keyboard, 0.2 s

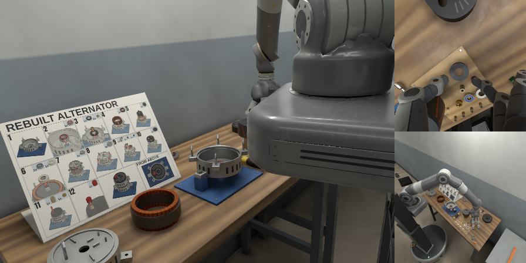R 245 362 1119, 0 100 0, 99 0 11, 52, tips 0 -39 176, 30 122 159, 0 37 178, -30 125 157. Base. Camera 433, -2 31 95, 100 7 0

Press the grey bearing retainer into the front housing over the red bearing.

> f8 x1
